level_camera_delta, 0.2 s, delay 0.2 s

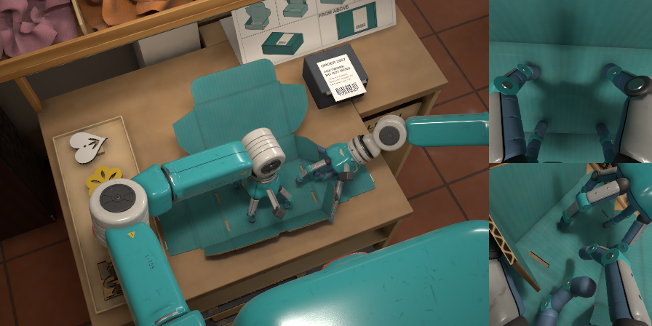R 109 1149 530, -80 54 -27, -32 1 95, 126, tips 0 -101 103, 23 0 124, 0 98 106, 17 0 79. L 12 1154 499, 1 100 1, -40 1 -92, 100, tips 0 58 123, 56 0 122, 0 -55 123, -61 0 123. Base. Camera 1168, -2 89 45, 100 2 0

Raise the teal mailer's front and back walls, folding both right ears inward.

R492493497500499500500t500499499i500500500m500500500r500500500 L499514496499501499501t500499501i501500501m500499500r504500501
